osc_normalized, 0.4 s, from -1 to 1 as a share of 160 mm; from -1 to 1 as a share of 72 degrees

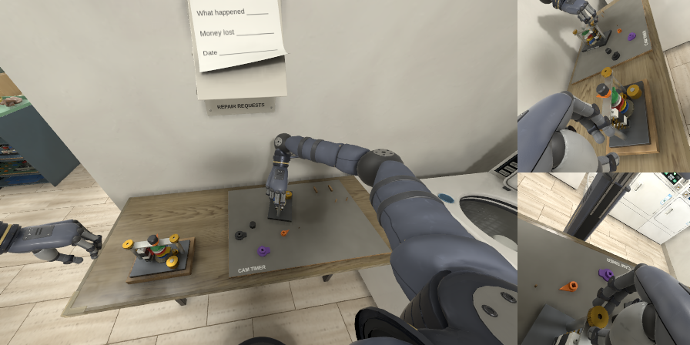R 521 -265 985, 0 0 -100, -84 55 0, 21, tips 14 29 125, 25 65 126, 6 64 126, -10 40 66, -22 39 59. L 482 330 1044, 1 -7 -100, -20 98 -7, 18, tips 15 -30 124, 24 -63 126, 6 -63 125, -10 -40 66, -21 -39 60. Base. Camera 129 -29 1509, 71 -27 -65, -35 -94 0

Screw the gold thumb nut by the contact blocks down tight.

[-0.002, -0.002, 0.003, -0.009, -0.004, -0.269, 0.91, 0.013, 0.085, -0.033, -0.007, -0.042, -0.016, -0.005, -0.050, -0.020, 0.001, -0.002, -0.030, 0.007, 0.006, -0.020, 0.000, 0.000, 0.000, 0.000, 0.000, 0.000, 0.62, 0.000, 0.000, 0.000, 0.000, 0.000, 0.000, 0.000, 0.000, 0.000, 0.000, 0.000, 0.000, 0.000, 0.000, 0.000, 0.000, 0.000, 0.000]
